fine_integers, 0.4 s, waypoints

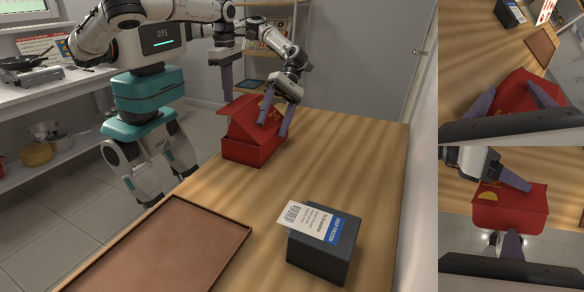R 415 -8 169, 4 0 -100, 0 -100 0, 0. L 572 -8 93, 0 -71 -70, -50 -61 62, 88. Base. Camera 867 -748 480, -49 72 -50, 84 54 -5
41466,-813,16882,31406,-35,635,0,57242,-822,9313,22874,-6087,2510,8799,0,0,0

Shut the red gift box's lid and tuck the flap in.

41479,-763,15973,31352,-22,1115,0,57298,-827,9343,22945,-6125,2539,8792,-60,2,-3
